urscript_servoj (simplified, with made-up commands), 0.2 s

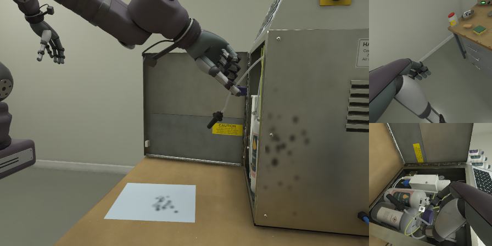R joints 1 -40 -67 122 -93 9 -13, 90 -804 281, -16 -71 -69, 98 -22 0, 16, tips 14 19 140, 15 61 141, 7 37 66, -9 37 58, -23 36 52. L joints -27 18 18 94 129 -63 -121, 482 -79 369, 0 0 -100, -100 0 0, 114, tips 15 24 137, 21 -109 141, 4 -109 141, -13 -110 136, -28 -111 118. Torso joints 520. Camera -512 -779 309, 97 15 -17, 16 -99 2
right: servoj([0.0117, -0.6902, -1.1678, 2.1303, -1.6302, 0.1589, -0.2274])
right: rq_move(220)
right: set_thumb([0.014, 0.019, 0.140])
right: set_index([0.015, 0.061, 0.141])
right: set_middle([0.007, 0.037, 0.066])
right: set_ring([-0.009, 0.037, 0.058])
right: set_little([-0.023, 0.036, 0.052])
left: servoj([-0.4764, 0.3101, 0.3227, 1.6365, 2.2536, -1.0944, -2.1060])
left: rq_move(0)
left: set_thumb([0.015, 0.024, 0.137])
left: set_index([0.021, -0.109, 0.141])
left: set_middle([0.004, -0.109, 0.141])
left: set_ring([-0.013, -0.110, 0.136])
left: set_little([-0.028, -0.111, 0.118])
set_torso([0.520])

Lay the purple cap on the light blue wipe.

right: servoj([0.0699, -0.7740, -1.1044, 2.2360, -1.8002, 0.2120, -0.0914])
right: rq_move(254)
right: set_thumb([0.016, 0.040, 0.135])
right: set_index([0.018, 0.039, 0.132])
right: set_little([-0.023, 0.035, 0.052])
left: servoj([-0.4766, 0.3104, 0.3224, 1.6377, 2.2524, -1.0928, -2.1040])
